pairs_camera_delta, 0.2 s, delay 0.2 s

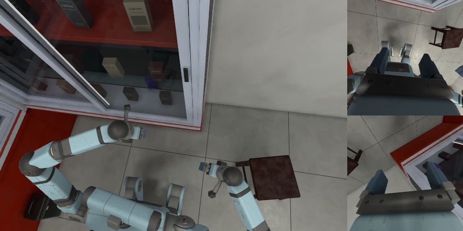R 178 258 973, -32 10 94, -89 -36 -27, 94. L -175 78 942, 19 13 97, 97 13 -20, 75. Camera 2116, -10 -35 -93

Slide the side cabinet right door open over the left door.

R: position x=-19 y=-18 z=+72 rotation rx=+5.5 ry=-22.5 rz=+14.9 | L: position x=+32 y=-16 z=-21 rotation rx=+12.1 ry=+2.9 rz=-1.4 grip=-10
